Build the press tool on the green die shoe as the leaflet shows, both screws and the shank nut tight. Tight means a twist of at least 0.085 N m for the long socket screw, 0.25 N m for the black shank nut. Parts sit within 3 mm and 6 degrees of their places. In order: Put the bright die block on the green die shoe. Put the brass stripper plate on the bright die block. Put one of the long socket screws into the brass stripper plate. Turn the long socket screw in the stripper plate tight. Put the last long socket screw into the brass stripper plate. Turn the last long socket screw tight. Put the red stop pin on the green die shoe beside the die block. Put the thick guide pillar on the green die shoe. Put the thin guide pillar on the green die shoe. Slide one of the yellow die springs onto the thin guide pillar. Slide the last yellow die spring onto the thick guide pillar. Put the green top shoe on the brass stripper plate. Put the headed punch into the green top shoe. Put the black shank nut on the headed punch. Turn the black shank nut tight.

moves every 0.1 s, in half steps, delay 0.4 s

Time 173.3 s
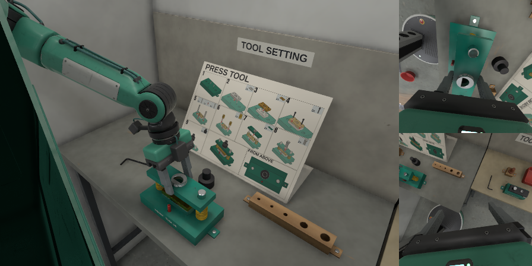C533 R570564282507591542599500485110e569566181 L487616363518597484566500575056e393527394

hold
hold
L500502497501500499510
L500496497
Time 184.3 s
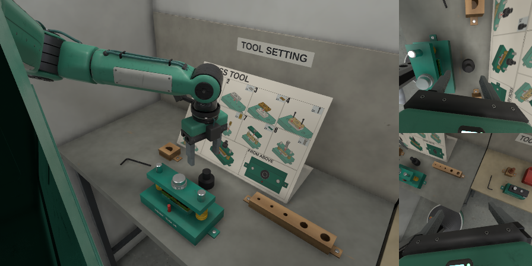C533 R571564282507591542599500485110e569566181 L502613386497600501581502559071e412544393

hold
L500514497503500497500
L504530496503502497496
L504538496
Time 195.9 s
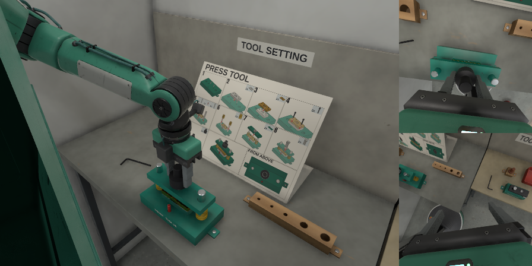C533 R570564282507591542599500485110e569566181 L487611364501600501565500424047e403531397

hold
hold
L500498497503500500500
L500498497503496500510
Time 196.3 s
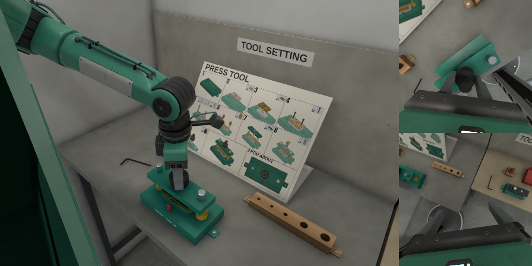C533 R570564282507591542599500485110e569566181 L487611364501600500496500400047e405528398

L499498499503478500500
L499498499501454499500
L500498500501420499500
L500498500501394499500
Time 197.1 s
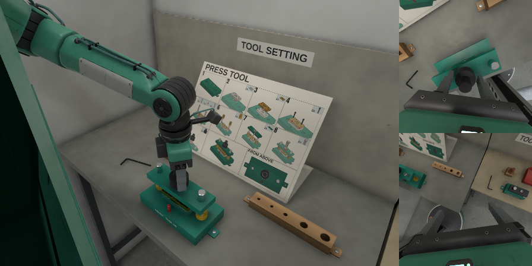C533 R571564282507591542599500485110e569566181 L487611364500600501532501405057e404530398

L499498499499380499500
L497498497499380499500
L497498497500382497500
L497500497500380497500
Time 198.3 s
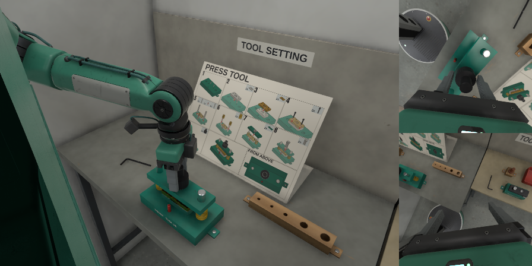C533 R571564282507591542599500485110e569566181 L486611364500600502526498596057e398542389

L500498497500394497500
L500498497499420499500
L500498497499484499500
L500498497500548500500
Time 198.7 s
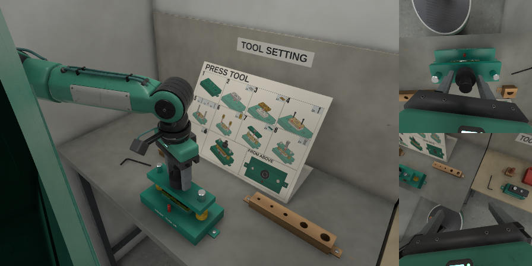C533 R570564282507591542599500485110e569566181 L486611363500600501433499574057e396549383

L499498499501592501500
L499498499501610501500
L499498499503616503500
L499498499503616503500
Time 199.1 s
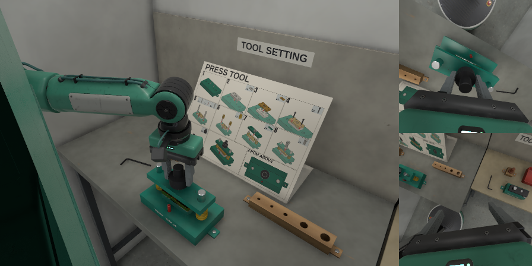C533 R571564282507591542599500485110e569566181 L486611363500600502412499547047e395555378

L499498499503616503500
L499498499506618503500
L499498499506616503500
L499498499504616501500
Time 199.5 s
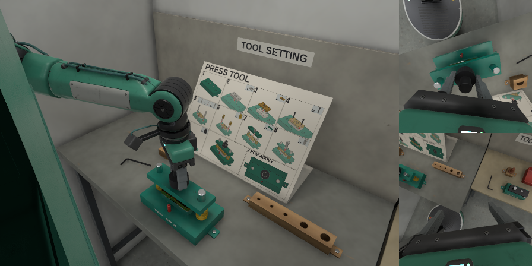C533 R570564282507591542599500485110e569566181 L486611364501600501472500596047e396547385

L500498500504618501500
L500498500504616501500
L501498499503616503500
L501498499504616501500
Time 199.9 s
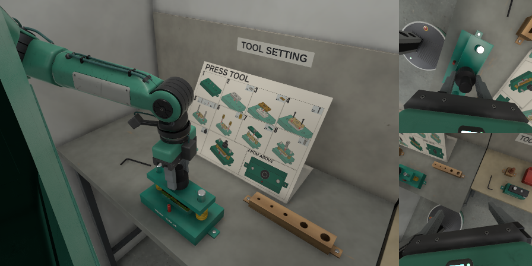C533 R570564282507591542599500485110e569566181 L486611364500600501556499583047e399540390

L501498499503616500500
L500498497501616501500
L500498497501618501500
L500498497501618501500
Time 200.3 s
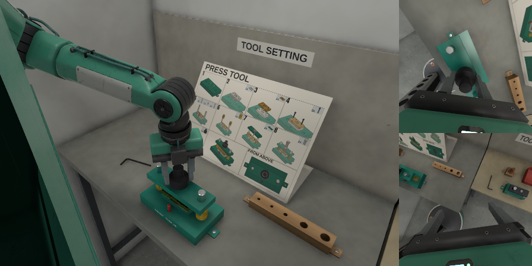C533 R570564282507591542599500485110e569566181 L486611364499600501599501511047e401536394

L500498497503616503500
L500498497503614503500
L500498497504604501500
L500498497504586501500
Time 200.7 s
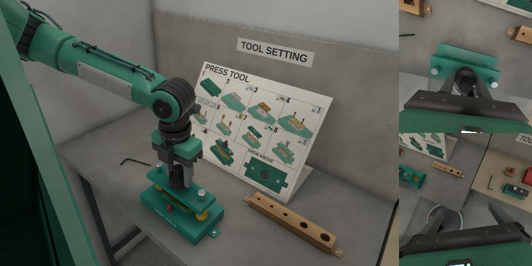C533 R570564282507591542599500485110e569566181 L487611364500600501572500431047e403532396

L500498497504550501500
hold
L500498497503502500500
hold
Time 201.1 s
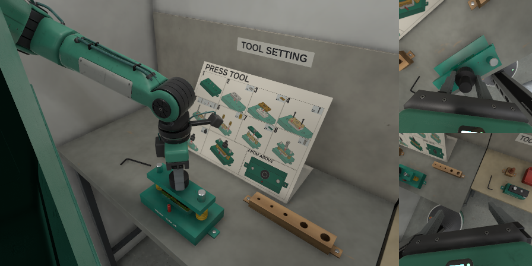C533 R570564282507591542599500485110e569566181 L487611364501600500509500400047e404529398

L501498499503496500510
L500498500503480500500
L499498499500458500500
L497498497500428500500
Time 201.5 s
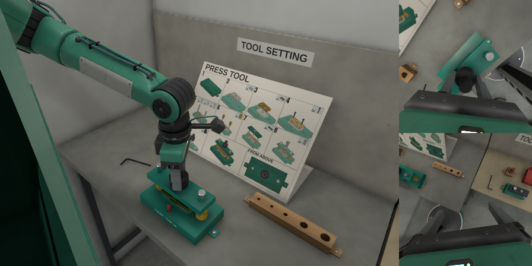C533 R570564282507591542599500485110e569566181 L487611364500600501487501401047e405528399

L497498500501404499500
L497498500500394497500
L499498499497392497500
L499498499499392499500
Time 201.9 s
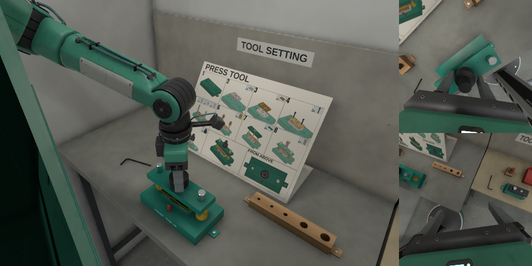C533 R571564282507591542599500485110e569566181 L487611364500600501510501400057e405529398

L499500499499392499500
L499500499500392497500
L497498497500392497500
L497498497499392499500
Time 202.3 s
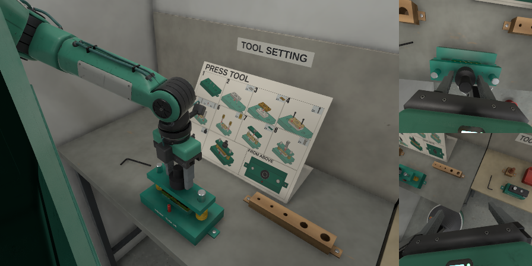C533 R570564282507591542599500485110e569566181 L487611364500600501577500436057e403532397

L497498497499390499500
L497498497499392499500
L497498497499392499500
L500498497499390499500
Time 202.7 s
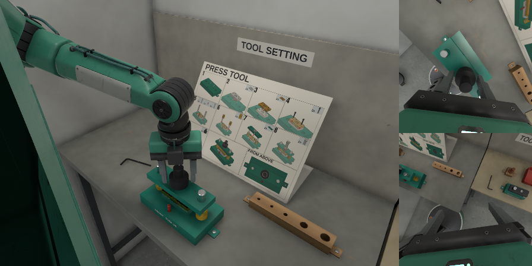C533 R571564282507591542599500485110e569566181 L486611364501600502600499502057e401535394

L500500497500392497500
L498500496500392497500
L498498496499392499500
L500498497499392499500
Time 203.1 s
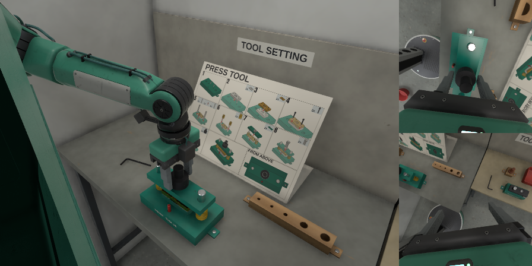C533 R571564282507591542599500485110e569566181 L486611364500600501567499574057e399539391

L499498499500392497500
L500498497500392497500
L500498497499394499475
L500500497497406497500
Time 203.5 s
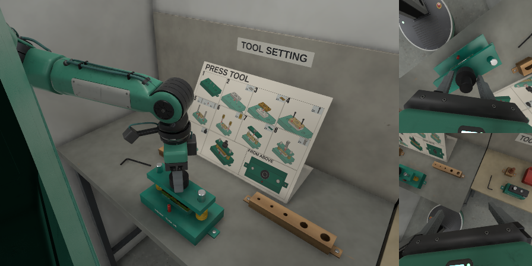C533 R570564282507591542599500485110e569566181 L486611363500600501482499598057e397544387

L499500499500428497500
L499500499501486499500
L499500499500550500500
L499500499501592501500
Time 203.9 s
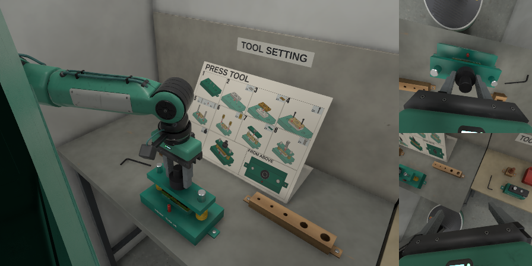C533 R571564282507591542599500485110e569566181 L486611363500600501418499557047e396552381

L499500499501608501500
L499500499503616503500
L499500499503616503500
L497500500504616504500
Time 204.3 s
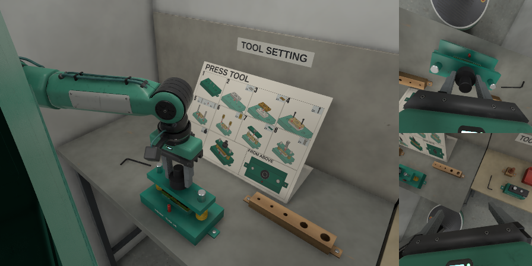C533 R570564282507591542599500485110e569566181 L486611363500600502421499561047e395553380

L497500500504618504500
L499500499506616503500
L499500499504618501500
L500500500504616501500
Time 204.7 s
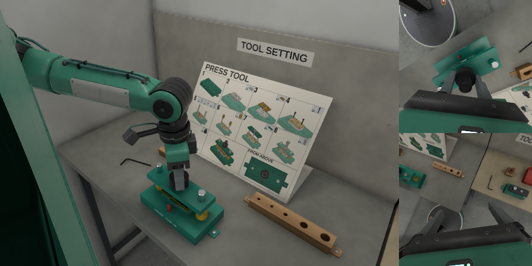C533 R570564282507591542599500485110e569566181 L486611363501600500495500600047e397544387

L500500500504616501500
L500500500503616500500
L500500500501618501500
L500500500503616500500
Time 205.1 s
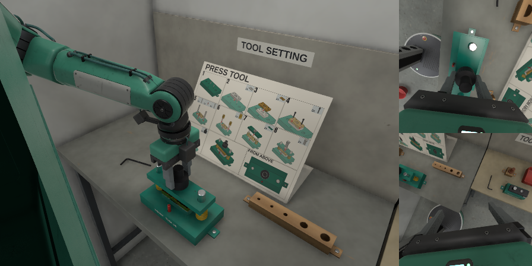C533 R571564282507591542599500485110e569566181 L486611364500600501573499568047e399539391

L499500499503616500500
L500500500503616503500
L500500497503616503500
L500498497503618503500
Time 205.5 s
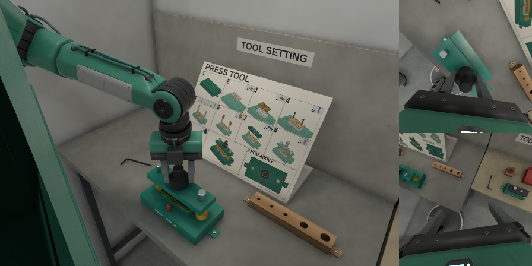C533 R571564282507591542599500485110e569566181 L486611364500600501599500488047e402535395

L500498497503616503500
L500498497504602501500
L500498497504584501500
L500498500504550501500
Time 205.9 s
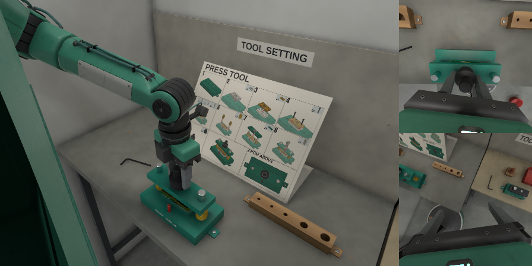C533 R570564282507591542599500485110e569566181 L487611364501600501556500417047e403531397

hold
L500498500503502500500
hold
L500498500503496500510
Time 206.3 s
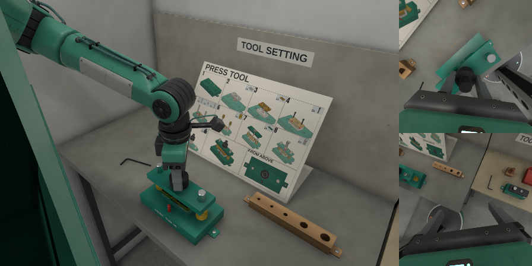C533 R570564282507591542599500485110e569566181 L487611364500600500490500401047e405528398

L500498500503480500500
L500498500504458498500
L497500497501428499500
L497500497500404497500
L499498499500394497500
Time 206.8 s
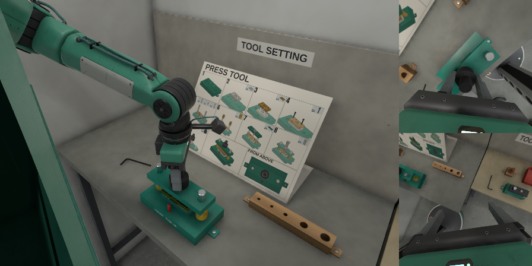C533 R570564282507591542599500485110e569566181 L487611364500600500488500401047e405528399

L499498499499392499500
L499498499499392499500
L497498500499390499500
L497498497500390497500
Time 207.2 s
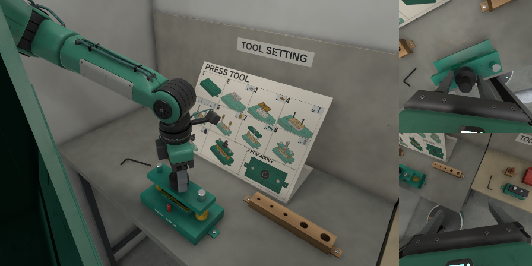C533 R571564282507591542599500485110e569566181 L487612364500600501537501407057e404530397

L497498497500390497500
L497498497499392499500
L497500497499392499500
L500500497499392499500
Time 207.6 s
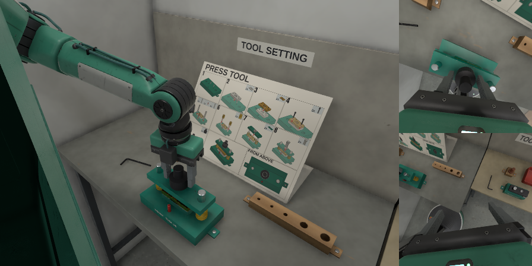C533 R571564282507591542599500485110e569566181 L487611364500600501592500462057e402533396

L499498499500392497500
L497498497500392497500
L498498496499390499500
L500498497499392499500
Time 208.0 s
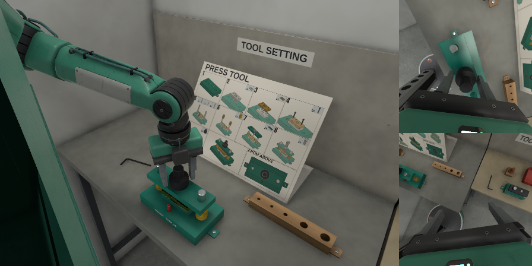C533 R570564282507591542599500485110e569566181 L486611364500600501591499542057e400537393

L500500497500392497500
L498500496500392497500
L498498496497390497500
L500498497497392497500
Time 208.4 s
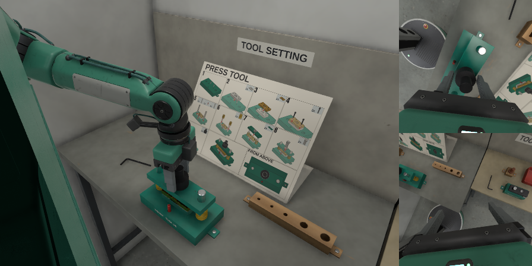C533 R570564282507591542599500485110e569566181 L486611364500600502532498595057e398542389

L499498499499394499475
L499500499499406499500
L499500499501428499500
L499500499501488499500
